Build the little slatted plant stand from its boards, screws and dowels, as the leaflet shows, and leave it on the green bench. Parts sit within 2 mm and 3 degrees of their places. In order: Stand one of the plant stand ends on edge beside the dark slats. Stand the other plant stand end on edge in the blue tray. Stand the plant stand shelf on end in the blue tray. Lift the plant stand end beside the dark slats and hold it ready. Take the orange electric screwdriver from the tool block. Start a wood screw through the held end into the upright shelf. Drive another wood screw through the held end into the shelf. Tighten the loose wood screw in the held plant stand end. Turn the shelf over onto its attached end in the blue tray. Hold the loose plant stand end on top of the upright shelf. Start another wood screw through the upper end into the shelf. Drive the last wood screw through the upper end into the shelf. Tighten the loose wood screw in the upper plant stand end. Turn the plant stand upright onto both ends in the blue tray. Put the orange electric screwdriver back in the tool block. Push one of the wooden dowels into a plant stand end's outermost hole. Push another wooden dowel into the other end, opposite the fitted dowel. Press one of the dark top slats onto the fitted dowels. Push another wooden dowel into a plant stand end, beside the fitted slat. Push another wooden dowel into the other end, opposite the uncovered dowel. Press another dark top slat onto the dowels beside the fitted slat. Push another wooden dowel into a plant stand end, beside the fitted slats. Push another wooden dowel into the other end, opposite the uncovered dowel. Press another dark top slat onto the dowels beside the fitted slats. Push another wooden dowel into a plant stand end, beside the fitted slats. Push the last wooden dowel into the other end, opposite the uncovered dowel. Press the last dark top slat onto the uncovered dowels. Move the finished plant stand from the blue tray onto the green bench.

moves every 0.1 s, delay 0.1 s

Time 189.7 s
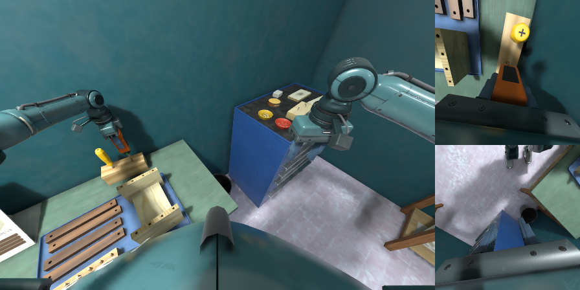C545 R565578321501600500400501499045e627543284 L396616367502600502448500586042e396545293 E500545

L501506499
L501501499
hold
hold
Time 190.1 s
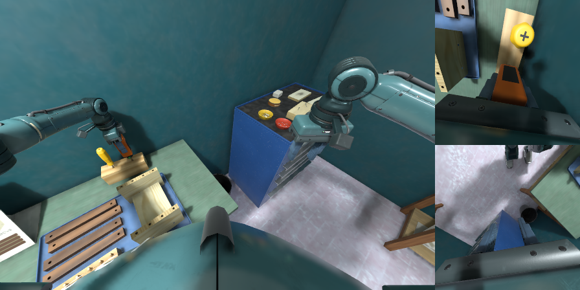C545 R565578321501600500400501499045e627543284 L396619367502600502448499586042e396546294 E500545

L501500499499500499522
hold
hold
L499500500500500500500
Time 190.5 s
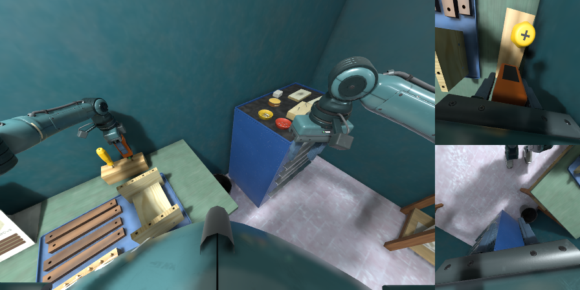C545 R565578321501600500400501499045e627543284 L396619368502600502448500586055e396546294 E500545

hold
hold
L500498500
L500488500e498491500
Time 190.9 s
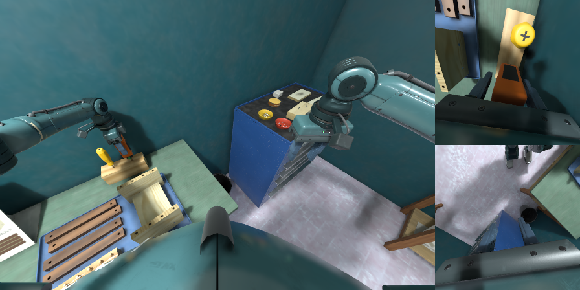C545 R565578321501600500400501499045e627543284 L396619367502600502448500586064e396546294 E500545

L500476500
L500462500
L500451499
L501445497500499500500
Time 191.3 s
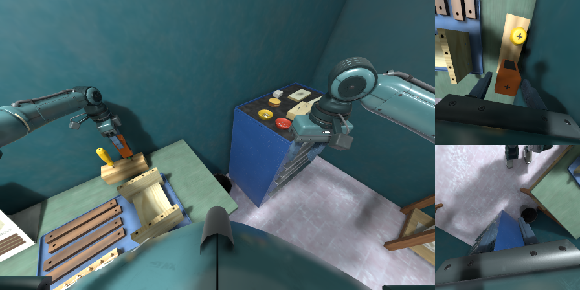C545 R565578321501600500400501499045e627543284 L396606368502600502448500586064e395541293 E500545

L503448491500496500500e491475491
L509464476499485501500e482482478
L515482460499474501500e475491469
L519493451499469500500
